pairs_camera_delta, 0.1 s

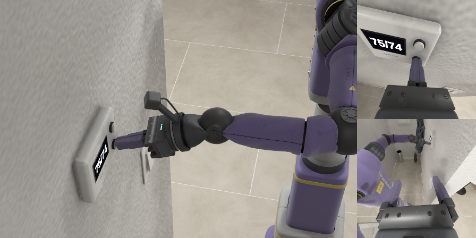R 143 -453 1337, -21 85 -48, -98 -20 8, 68. L -101 43 1088, -94 18 29, 9 -70 71, 0. Camera 2256, -2 -71 -70

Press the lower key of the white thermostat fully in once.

R: position x=-1 y=+0 z=+1 rotation rx=-0.1 ry=+0.0 rz=+0.0 | L: position x=-1 y=-1 z=+0 rotation rx=+0.0 ry=+0.0 rz=+0.0 grip=+1
